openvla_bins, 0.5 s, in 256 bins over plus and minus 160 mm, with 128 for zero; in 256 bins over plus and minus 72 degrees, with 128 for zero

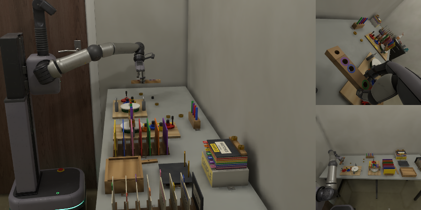R -90 -141 2204, 3 95 31, 6 30 -95, 21, tips 13 20 104, 20 54 105, 5 54 105, -8 36 47. Base. Camera 655, -1 -95 -30

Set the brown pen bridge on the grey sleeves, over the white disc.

128 128 128 128 128 128 21 128 128 128 128 128 128 128 128 128 128 128 128 96 135 122
